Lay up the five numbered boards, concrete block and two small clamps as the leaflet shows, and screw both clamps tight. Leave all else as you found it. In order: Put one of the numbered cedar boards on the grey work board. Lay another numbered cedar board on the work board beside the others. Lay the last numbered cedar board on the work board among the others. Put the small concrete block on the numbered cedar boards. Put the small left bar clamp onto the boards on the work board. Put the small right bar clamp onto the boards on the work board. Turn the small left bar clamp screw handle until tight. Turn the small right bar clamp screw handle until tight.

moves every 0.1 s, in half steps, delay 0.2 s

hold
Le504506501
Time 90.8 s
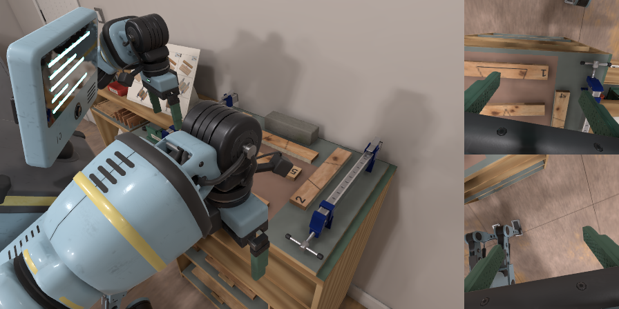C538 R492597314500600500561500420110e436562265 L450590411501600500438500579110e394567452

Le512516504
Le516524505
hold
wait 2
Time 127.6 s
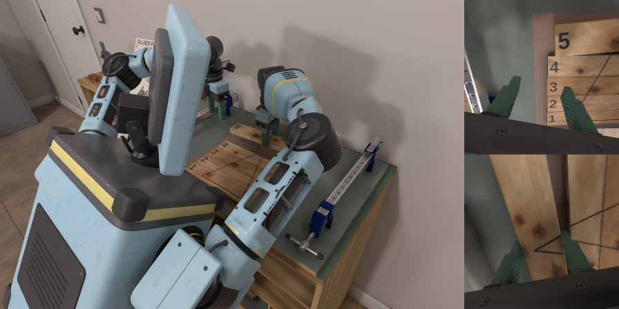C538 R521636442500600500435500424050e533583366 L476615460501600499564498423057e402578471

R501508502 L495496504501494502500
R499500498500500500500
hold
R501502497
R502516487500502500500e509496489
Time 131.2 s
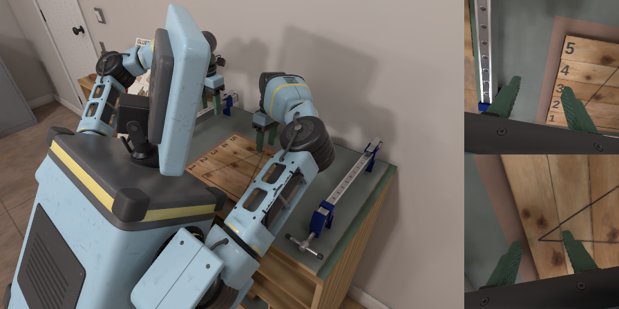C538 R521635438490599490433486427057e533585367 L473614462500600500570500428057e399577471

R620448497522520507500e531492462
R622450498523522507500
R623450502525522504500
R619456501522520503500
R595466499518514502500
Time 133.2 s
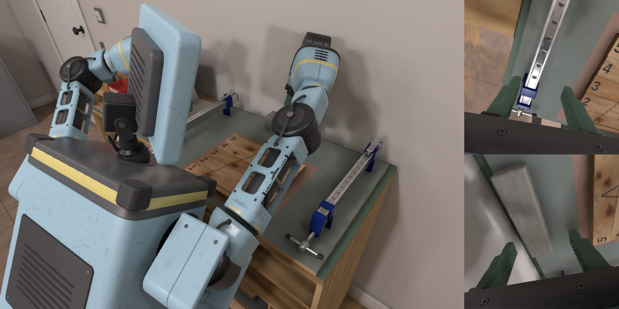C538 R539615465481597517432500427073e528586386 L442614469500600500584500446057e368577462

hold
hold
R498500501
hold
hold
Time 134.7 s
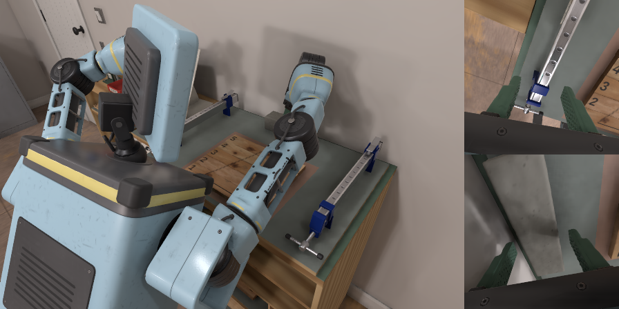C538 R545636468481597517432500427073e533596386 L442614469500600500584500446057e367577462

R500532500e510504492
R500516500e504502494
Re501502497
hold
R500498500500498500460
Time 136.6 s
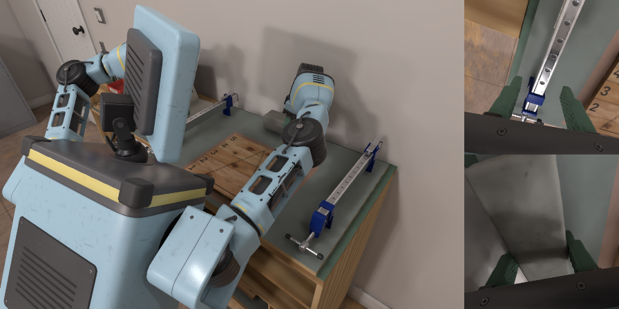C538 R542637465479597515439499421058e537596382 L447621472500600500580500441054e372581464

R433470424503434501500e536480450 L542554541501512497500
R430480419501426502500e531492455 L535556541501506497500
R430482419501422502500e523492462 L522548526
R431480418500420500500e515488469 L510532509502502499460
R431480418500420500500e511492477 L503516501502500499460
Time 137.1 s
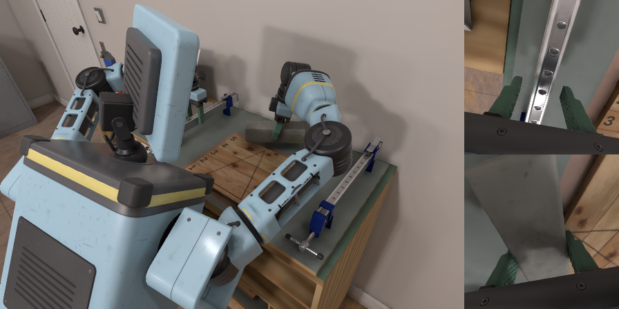C538 R524633445474597501498500400058e546592369 L456635482500600500575500434054e381588466

R431480416501422502500e510492480 L500504500500500500460
R428484415499424503500e509496482 L498498501500500500461
R431484418500432500500e504494488 L497498499
R444484435500452500500e501490491
R462484456499470503500e502494493
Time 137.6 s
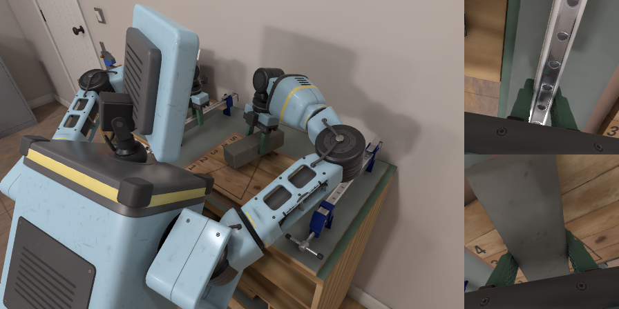C538 R505631423481597484564500423058e549591364 L457637482500600500574500433023e382589467

R483488481e499496498
Re500500500
R498490501500500500500
hold
hold
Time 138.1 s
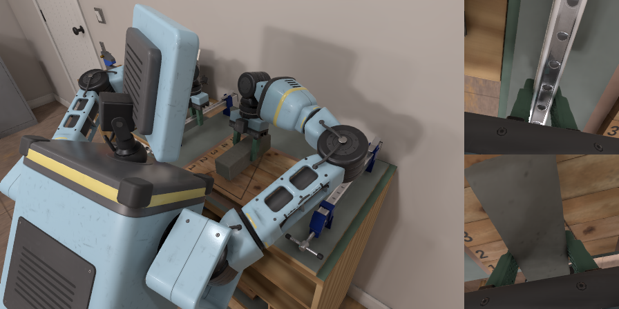C538 R500630417483597481574500433058e549590363 L456637482500600500574500433023e382589467

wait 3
L499496498
hold
hold
R501504502
R499518504
R499522503e504508499
R498516501e502504499
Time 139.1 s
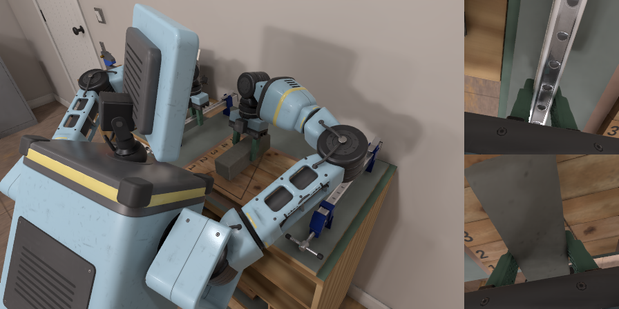C538 R500633418483597481574500433058e550592364 L456637482500600500574500433023e382589467

R499510498e502504499
R499514498500500500517e502504499
R499508498
hold
hold
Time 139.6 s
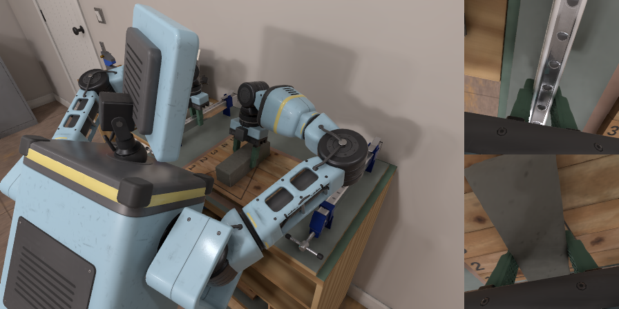C538 R500638418483597481574500432067e550593363 L456637482500600500574500433023e382589467

hold
hold
hold
R500480500 L500474500
R500460500 L504452492
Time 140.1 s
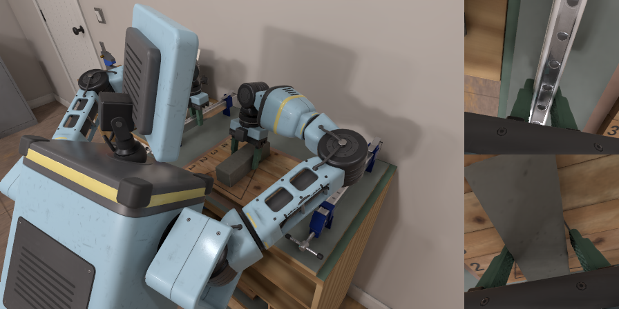C538 R500638418483597481574500433075e550593363 L456637482500600500575500433023e382589467

R502446499 L519448456
R513444494501500497480 L535456416
R550442480508500493500 L544472394e535468479
R590446467513498489500 L547486384e539472478
R617462458518498485500 L548496382e547478477
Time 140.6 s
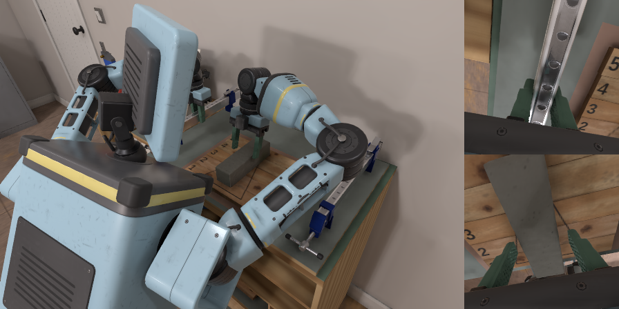C538 R507623415486598485574500433055e550588360 L464627464500600501575500434023e387582463

R624478455519500483500 L547496384e552478474
R628486454521500480500 L544498389498504501500e560494477
R630488453523498480500 L541500399e561506481
R629486456521498480500 L530508428
R629486456521500480500e514526411 L519510456
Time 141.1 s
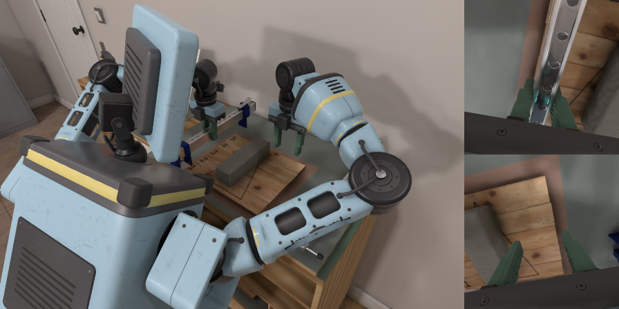C538 R538618403501600502575501434055e559591334 L475628436500600500574500433023e402579457

R626488454519500483500e507526417 L508508480
R620488456516500484500
R594490465513500487500 L500496500
R566492477507500491500
R534496488e502516489
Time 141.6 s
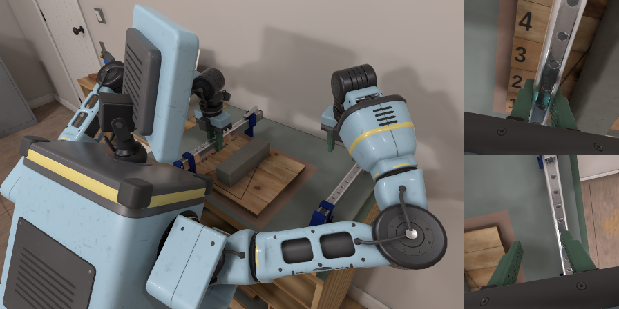C538 R570615391515597518575500434055e561599314 L478630430500600500574500432023e405580455

hold
hold
hold
R500498500
hold
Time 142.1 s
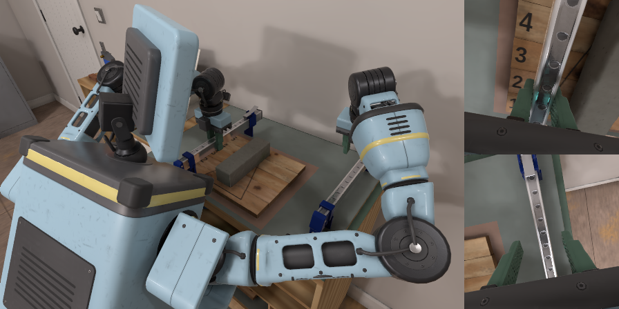C538 R574614390517597519575500434055e561600313 L478630430500600500574500433023e405580455

R497510497 L498502501
R490526491 L493516504500498500500
R483544482500502500500 L491524505
R476562474500504500500 L494524502
R478570472 L499520498
R481566477 L501516497
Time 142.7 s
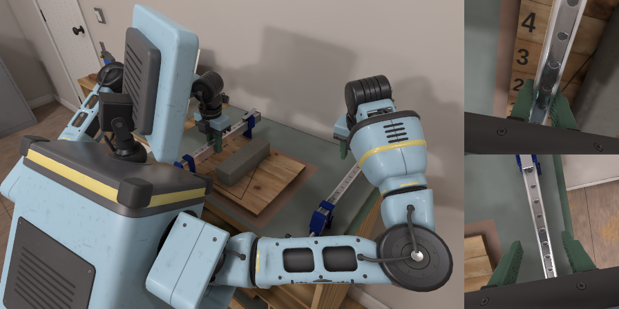C538 R571621387518597519575499433055e561605307 L476634431500600500574500433023e404582457

R487554486 L500508500500498500500
R494540494501500502500 L498502501
R497524499
hold
hold
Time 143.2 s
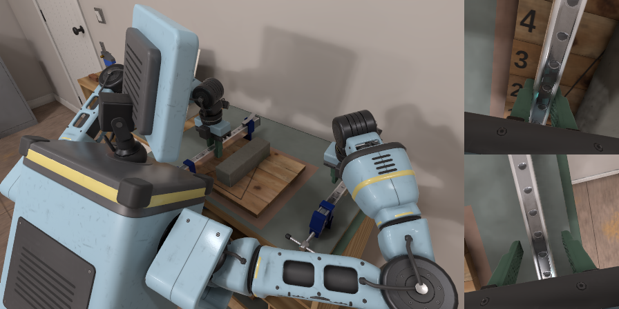C538 R568636383517597519574500433055e560611301 L476637431500600500575500434023e405583458

R500498500500500500460
R500500500500500500460
R500500500500500500460
R499500498500500500466
hold
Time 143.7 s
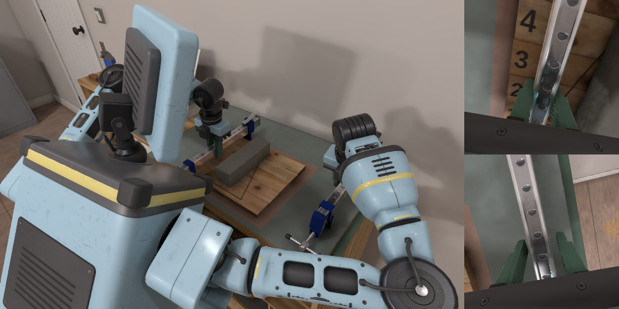C538 R568637383517597519574500433027e560611301 L477637431500600500575500434023e405583458

hold
hold
hold
L500496500
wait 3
R500476500 L500500500500500500527
R492456501 L500496500
R456450513 L499482498
R413458524 L499466498
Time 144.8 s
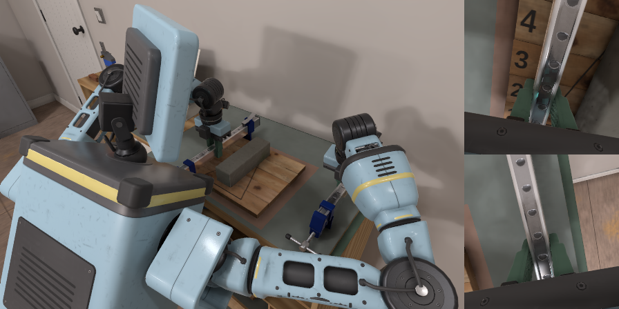C538 R568634383517597519574500433023e560609302 L477637431500600500575500434031e405583458

R386472531 L498452501
R380488531e505468558 L497444503500498500500
R378496534500496500500e502462567 L484444514500480500500
R378498534e497456577 L471448525500460500500
R382498532e492458581 L466460529500442500500e467486507
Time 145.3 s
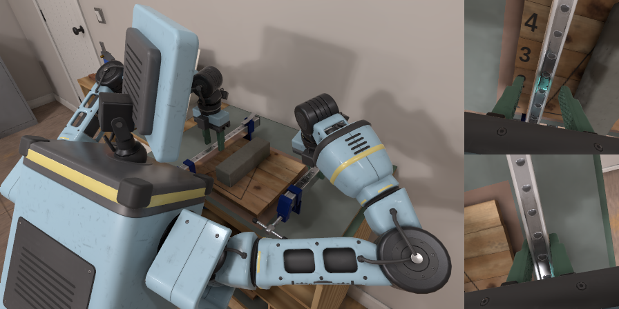C538 R539627391518597519574500432023e562601317 L475624432500600500579500439050e402578455

R393500528e488462580 L471476525500428500500e472496510
R421506521501496502500e489474561 L476486521501422502500
R451508513e492486539 L477488520501420502500e477498506
R477506506e496494518 L477488520500420500500e475500508
L476488521500420500500e471490502
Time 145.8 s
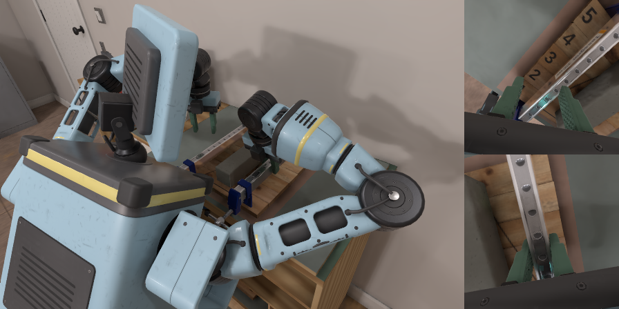C538 R515629398517597519575500434023e560593335 L468617439500600500600500500050e394575457

L474486522501424502500e474498505
L476486521500428500500e477504508
L479490520500442500500
L482492515500458500500
R499496498 L488496508501478502500
